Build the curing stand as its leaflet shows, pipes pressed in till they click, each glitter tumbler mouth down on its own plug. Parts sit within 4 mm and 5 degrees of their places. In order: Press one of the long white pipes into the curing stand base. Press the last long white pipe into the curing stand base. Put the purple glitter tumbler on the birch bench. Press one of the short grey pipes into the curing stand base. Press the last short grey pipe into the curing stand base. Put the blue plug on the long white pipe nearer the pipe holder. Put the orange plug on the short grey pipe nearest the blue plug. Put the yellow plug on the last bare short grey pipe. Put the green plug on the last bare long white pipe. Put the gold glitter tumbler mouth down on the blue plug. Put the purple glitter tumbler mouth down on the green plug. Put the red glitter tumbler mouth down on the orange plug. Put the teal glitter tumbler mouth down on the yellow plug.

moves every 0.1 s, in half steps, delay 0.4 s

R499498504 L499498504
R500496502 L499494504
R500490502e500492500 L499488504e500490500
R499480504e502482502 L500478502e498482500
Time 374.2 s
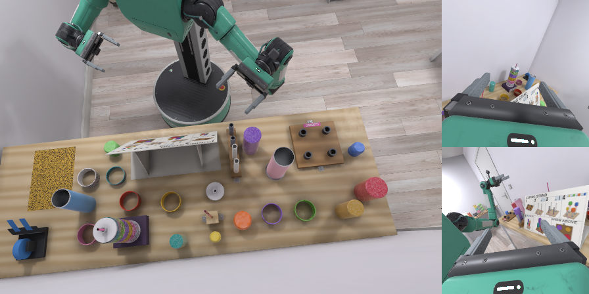C571 R378717420587507451451524416110e288778499 L498680349432507427427489567110e542763419

R499470504e502472502 L499470504e498472500
R497464503e500464500 L497462503e500464500
R498456502e499458496 L497454503e502456498
R500448502e498454491 L499446504e505450497
R500450502e499456494 L499450504e504452499
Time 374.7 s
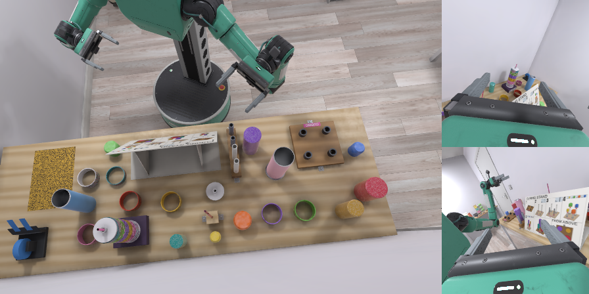C571 R378713420587507451451524416110e288774498 L498675349432507427427488567110e542759419

R499454504e500458498 L499454504e502456498
R499456504e500460500 L499456504e500460500
R499458504e500460500 L500456502e500458500
R499462504e502462502 L498460502e498462500
R500460502e502462500 L497458503e498462500
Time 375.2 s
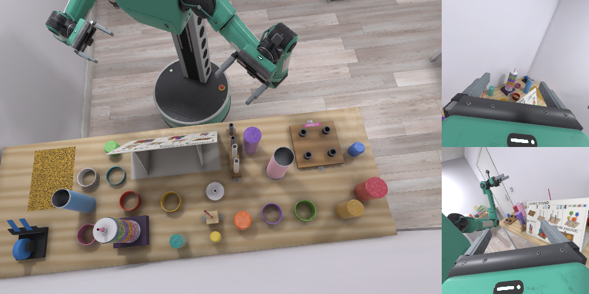C571 R378702420587508451451524416110e288764497 L498664349432507427427489567110e543749419

R498456502e500460498 L499456504e500460500
R497458503e500460500 L499458504e500460500
R499462504e502462502 L499462504e498464500
R499460504e500460500 L499458504e500460500
R499460504e500462500 L499458504e500460500
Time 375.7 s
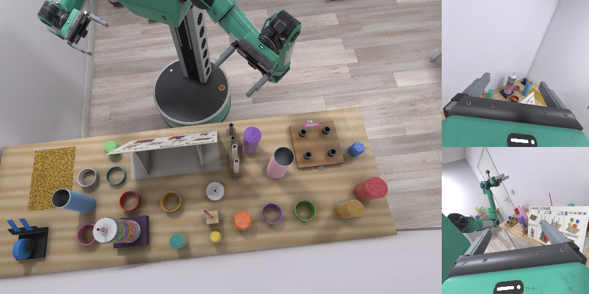C571 R378689420587508451451524416110e288751497 L498651349432507427427489567110e543735419

R499458504e500460498 L497458503e500460500
R500458502e500460498 L497456503e500460500
R500458502e500460500 L499456504e500460500
R497458503e502460502 L499458504e498460500
R499460504e502460502 L499458504e498460500
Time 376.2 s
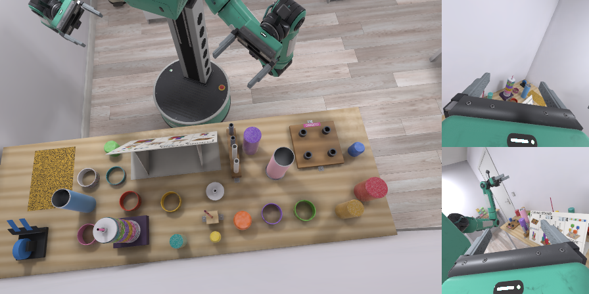C571 R378678420587508451451524416110e288739497 L498640349432507427427488567110e543724419

R499456504e500458498 L499454504e500456500
R499454504e500458498 L499454504e502456500
R499456504e500458500 L499456504e500458500
R499460504e502460502 L497458503e498460500
R497464503e503462505 L497462503e496464501
